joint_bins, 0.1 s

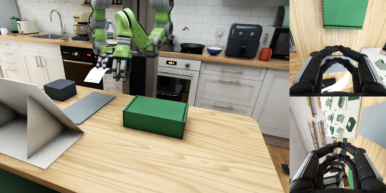R joints -55 -32 31 104 89 67 52, 471 10 1049, 99 2 -13, -13 0 -99, 0, tips 18 -5 145, 18 6 145, -18 5 145, -18 -5 145. L joints -10 -18 69 72 122 142 -45, 512 133 1024, 24 1 -97, 97 3 24, 0, tips 19 7 144, 18 -3 144, -18 -5 143, -18 5 143. Torso joints 779. Base. Camera 1207 468 1309, -86 -27 -44, -31 95 3

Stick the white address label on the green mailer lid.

128 128 128 128 128 128 128 1 128 128 128 128 128 128 128 128 128 128 128 128 128 128 128 128 128 128 128 0 128 133 130 128 121 131 128 122 131 128 134 131 128 130 150 128
